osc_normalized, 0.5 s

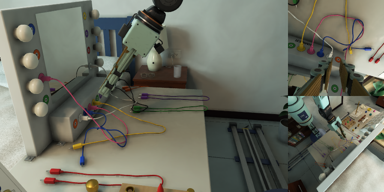R 840 168 185, 56 12 -82, -22 98 0, 21. Camera 585 869 479, 17 -90 -41, -98 -17 -2

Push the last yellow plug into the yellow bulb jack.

[0.197, 0.540, -0.237, 0.025, -0.084, 0.472, 0.76]
